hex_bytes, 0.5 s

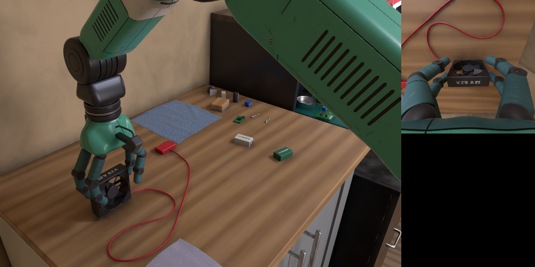R -163 427 542, 0 100 0, -65 0 -76, 65, tips 18 -41 146, 18 40 147, -18 46 147, -18 -46 147. Camera 499, 0 50 87, 100 -1 0

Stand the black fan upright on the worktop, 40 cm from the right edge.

7FC8006C88008008007768008008008008008008007D77F580083E7F0
